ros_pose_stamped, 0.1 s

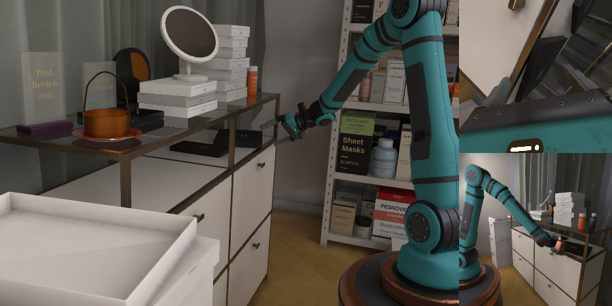R 660 -440 43, 87 4 -49, 34 67 66, 108. Camera 204 1258 416, 33 -91 -25, -93 -36 4
pose: {position: {x: 0.6604, y: -0.4399, z: 0.0434}, orientation: {x: 0.341, y: 0.792, z: 0.221, w: 0.455}}
gripper: {position: 0.1079}

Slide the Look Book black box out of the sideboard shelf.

pose: {position: {x: 0.6601, y: -0.4442, z: 0.0396}, orientation: {x: 0.440, y: 0.765, z: 0.244, w: 0.402}}
